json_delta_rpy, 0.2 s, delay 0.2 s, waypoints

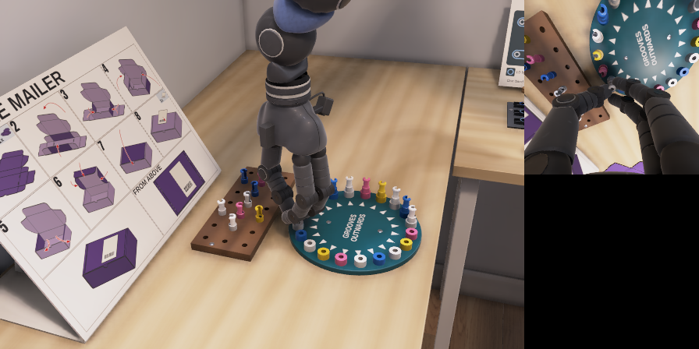R 700 -104 50, -2 2 -100, -88 47 3, 0, tips 0 -10 176, 15 10 178, -15 4 176. Base. Camera 477 541 538, 33 -78 -53, -93 -36 -5

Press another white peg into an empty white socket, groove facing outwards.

{"arm": {"position": {"x": -1.0, "y": -0.6, "z": -17.8}, "rotation": {"roll": 0.3, "pitch": 0.2, "yaw": 0.1}, "thumb": {"thumb_x": 0.0, "thumb_y": 9.9, "thumb_z": -3.6}, "index": {"index_x": 0.0, "index_y": -12.0, "index_z": -4.6}, "middle": {"middle_x": 0.0, "middle_y": -4.5, "middle_z": -1.5}}, "base": {"forward": 0.2, "left": 0.0, "turn_left": 0.0}}
